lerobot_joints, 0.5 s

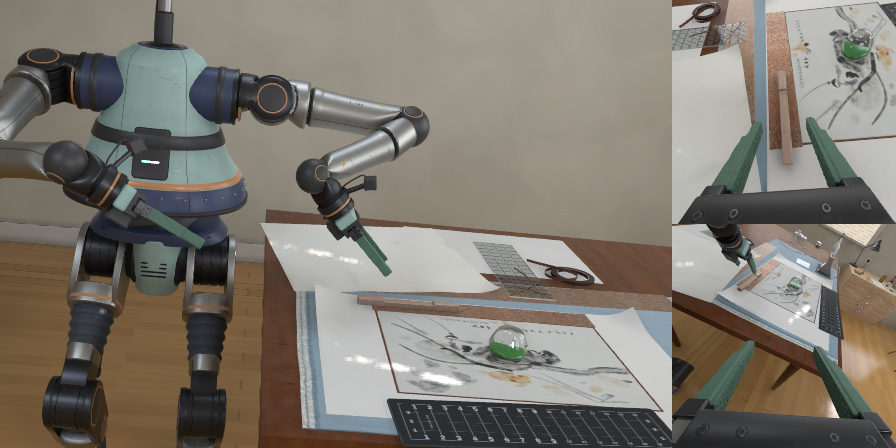R joints 70 13 -64 70 -70 61 -71, 500 116 198, -10 86 -50, 93 25 25, 80. L joints 17 88 -42 138 42 -110 -40, 258 480 93, 1 69 -72, 100 0 1, 59. Torso joints 279. Camera 1787 207 669, -94 10 -31, 7 99 12
{"right_j1.pos": 69.5, "right_j2.pos": 13.3, "right_j3.pos": -63.9, "right_j4.pos": 70.3, "right_j5.pos": -70.3, "right_j6.pos": 61.3, "right_j7.pos": -71.4, "right_grip.pos": 100, "left_j1.pos": 16.7, "left_j2.pos": 87.6, "left_j3.pos": -41.7, "left_j4.pos": 138.0, "left_j5.pos": 41.9, "left_j6.pos": -110.0, "left_j7.pos": -39.7, "left_grip.pos": 74, "t1.pos": 279.3}

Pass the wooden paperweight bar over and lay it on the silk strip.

{"right_j1.pos": 69.3, "right_j2.pos": 13.3, "right_j3.pos": -64.0, "right_j4.pos": 70.2, "right_j5.pos": -70.4, "right_j6.pos": 61.2, "right_j7.pos": -71.6, "right_grip.pos": 100, "left_j1.pos": 33.1, "left_j2.pos": 87.6, "left_j3.pos": -59.2, "left_j4.pos": 137.7, "left_j5.pos": 41.3, "left_j6.pos": -109.5, "left_j7.pos": -38.4, "left_grip.pos": 74, "t1.pos": 282.0}
